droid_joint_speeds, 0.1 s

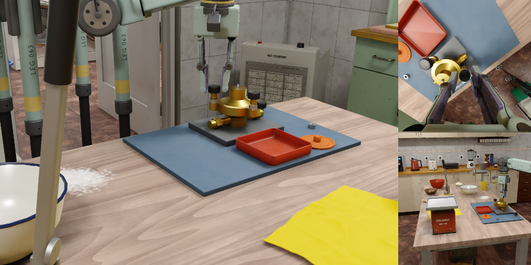R joints -61 103 74 114 71 99 -9, 648 14 112, 0 0 -100, -73 -68 0, 28. Torso joints 501. Camera 1341 -631 371, -70 61 -36, 65 76 2

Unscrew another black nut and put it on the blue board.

[-0.01, 0.06, 0.01, 0.00, -0.03, -0.04, 1.99, 0.77, -0.003]
